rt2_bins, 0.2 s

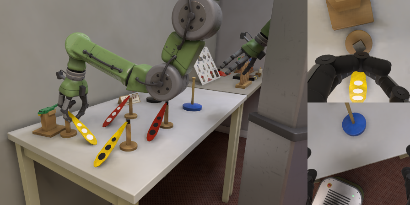R 405 -188 1019, 53 32 -79, 38 -92 -11, 126, tips 18 -74 147, 18 74 147, -18 74 147, -18 -74 147. L 398 507 883, 25 19 -95, 60 -80 0, 47, tips 18 85 142, 18 21 103, -18 -15 147, -18 16 147. Base. Camera -427 479 1162, 90 -32 -29, -33 -94 1

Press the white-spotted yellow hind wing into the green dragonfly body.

0 128 128 128 128 128 128 0 128 128 128 128 128 128 128 128 128 128 128 128 128 128 130 128 128 128 160 128 128 128 128 128 128 128 128 128 128 127 128 128 128 128
